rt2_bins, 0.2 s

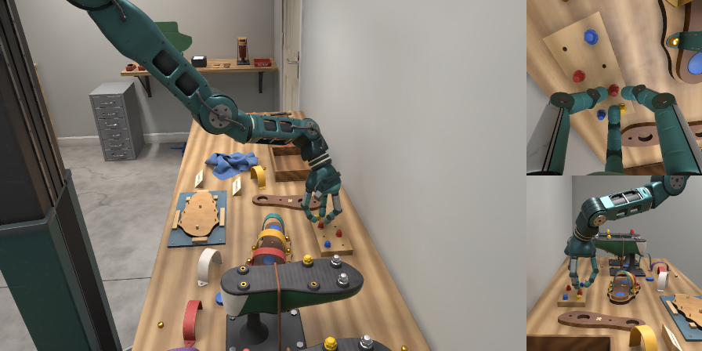R 559 28 57, 0 0 -100, -49 87 0, 23, tips 0 -19 152, 17 10 153, -17 10 153. Camera 193 -776 654, 21 86 -47, 97 -25 -2

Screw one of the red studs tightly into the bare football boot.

0 129 128 121 128 128 128 215 128 128 128 128 128 128 128 128 128
